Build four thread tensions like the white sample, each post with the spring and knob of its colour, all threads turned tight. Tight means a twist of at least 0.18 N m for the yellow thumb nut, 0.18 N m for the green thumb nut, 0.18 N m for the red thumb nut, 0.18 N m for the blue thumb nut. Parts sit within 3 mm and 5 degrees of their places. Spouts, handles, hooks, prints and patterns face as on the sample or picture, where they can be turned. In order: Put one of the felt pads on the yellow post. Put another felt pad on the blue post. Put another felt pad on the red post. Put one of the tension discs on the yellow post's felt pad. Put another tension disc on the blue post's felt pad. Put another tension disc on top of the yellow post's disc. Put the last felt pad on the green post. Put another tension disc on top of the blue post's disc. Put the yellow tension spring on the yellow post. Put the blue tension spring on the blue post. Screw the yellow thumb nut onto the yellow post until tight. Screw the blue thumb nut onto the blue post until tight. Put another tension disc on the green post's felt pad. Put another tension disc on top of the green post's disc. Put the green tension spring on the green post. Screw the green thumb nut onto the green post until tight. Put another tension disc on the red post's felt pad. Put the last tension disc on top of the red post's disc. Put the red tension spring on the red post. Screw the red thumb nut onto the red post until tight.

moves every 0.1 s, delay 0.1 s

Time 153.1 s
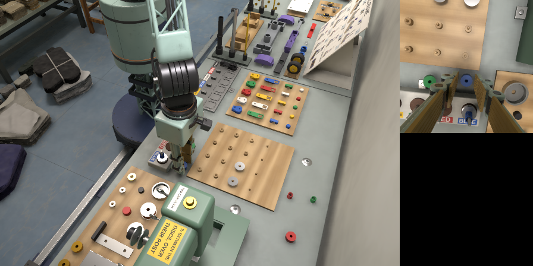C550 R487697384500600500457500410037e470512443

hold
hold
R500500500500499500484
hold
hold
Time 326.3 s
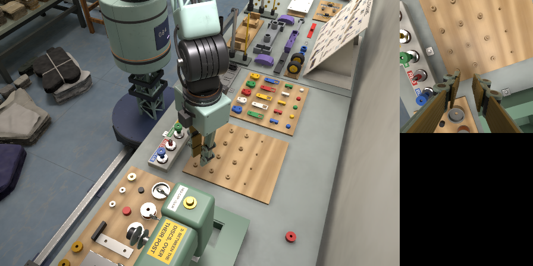C550 R506680375499600502564502423029e479509449

R547509459498496498500
R546511459498495498500
R546510459498495498500
R547511459498496498500
R546511459497496498500
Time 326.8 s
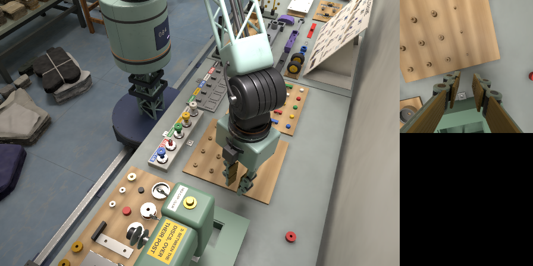C550 R529684355499600502570503428029e489526441

R545511460497496498500
R542511462497497498500
R539511465497497498500
R535510469497497498500
R530510472
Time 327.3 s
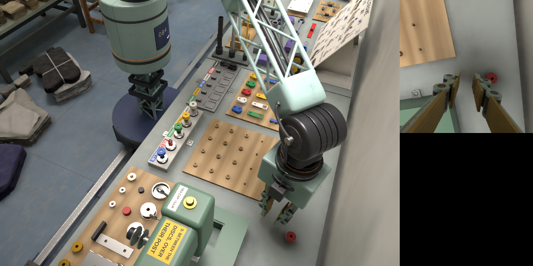C550 R553689335499600502574502433029e503562431

R524510477498499499500
R519510482498499499500
R512508489
hold
R502502498
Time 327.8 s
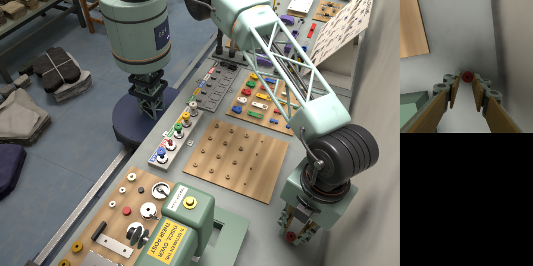C550 R561692327499600501575501434029e508583429

R501501499
R500501500500500499508
R500504500
R501509500
R502513501
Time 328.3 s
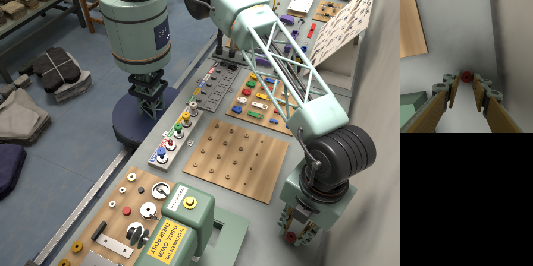C550 R562693327500600500575500434036e507583429

R501510501
R500507500
R500504500
R500502499
hold
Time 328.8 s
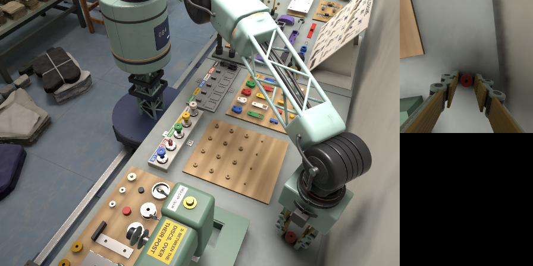C550 R562698327500600500575500434037e508586429

hold
hold
R500500500500500500483
hold
hold
hold
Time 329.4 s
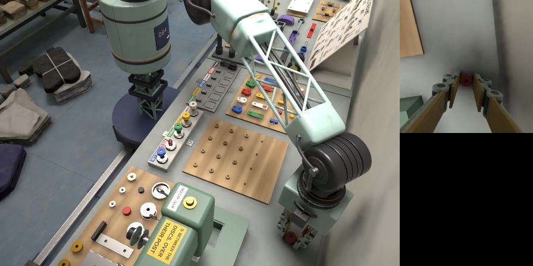C550 R562698327500600500575500434026e508586428

hold
hold
R498493503500499500500
R494486506
R486484512499497500500
R478490519500496500500
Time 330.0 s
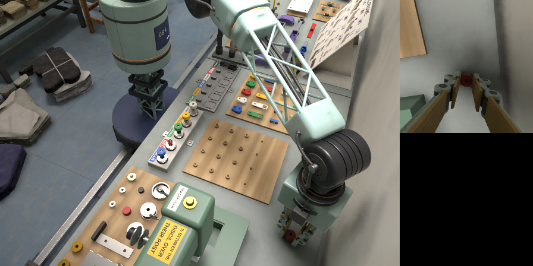C550 R560694329500600500576500435026e506574430

R474491524501495500500
R469490527501494500500
R464491531502493501500
R460490535502491501500
R458489537502490502500
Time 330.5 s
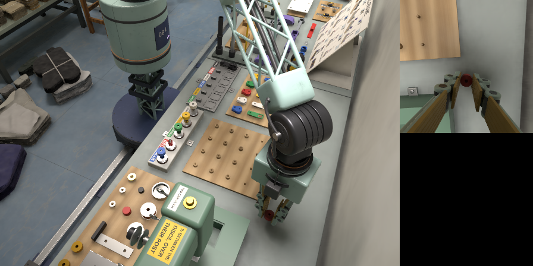C550 R546690341501600498582498443026e499547435

R457490538502489502500
R457491537503488502500
R457491537503488502500
R457491537503488502500
R456491538502488502500
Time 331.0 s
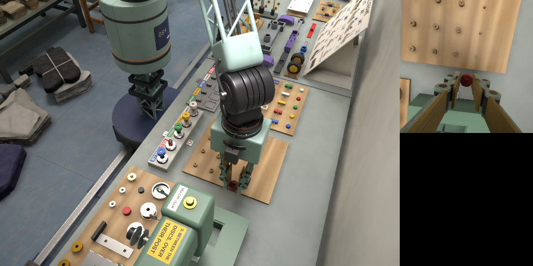C550 R522685361502600498592498462026e487521443

R457491537503488502500
R457491537503489502500
R457492537503489502500
R457494537502490501500
R457495537502491501500
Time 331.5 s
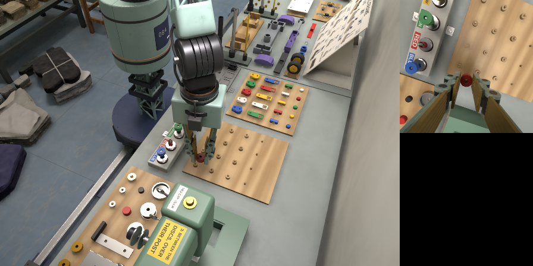C550 R499680382501600498599499483026e474503452

R460496534502492502500
R465498530502493502500
R474503522503495502500
R483506513
R493506505502499501500
